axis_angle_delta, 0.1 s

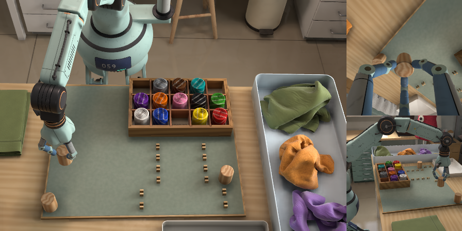R 584 -137 997, 1 0 -100, -23 97 0, 38, tips 0 -27 146, 24 13 146, -23 14 146. Base. Camera 1337 86 2206, -58 8 -81, 7 100 5

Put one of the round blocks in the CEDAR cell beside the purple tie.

position: -4.2 3.1 0.8; rotation: 0.31 0.95 0.01 0.4; gripper: 2.3; thumb: 0.0 1.1 -0.4; index: -1.5 -0.8 -0.7; middle: 1.4 -0.8 -0.7
base: 0.0 0.0 0.0
